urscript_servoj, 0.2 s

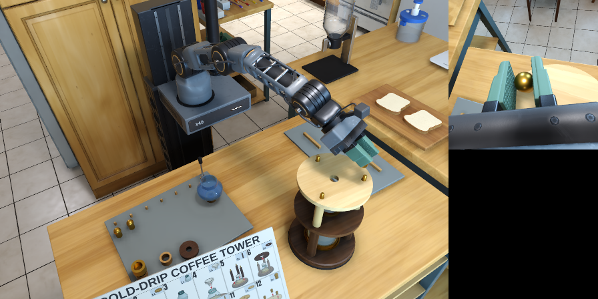R joints -4 58 33 24 33 153, 833 98 1226, 82 28 -51, 32 -95 0, 22. Torso joints 592. Base. Camera 1201 -455 1837, -65 32 -69, 50 86 -7
servoj([-0.0741, 1.0100, 0.5795, 0.4113, 0.5678, 2.6624])
rq_move(195)
set_torso([0.592])
set_base([0.000, 0.000, 0.0000])

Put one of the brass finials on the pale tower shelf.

servoj([-0.0865, 1.0469, 0.5609, 0.4101, 0.5415, 2.6669])
rq_move(254)
set_base([0.000, 0.000, 0.0002])
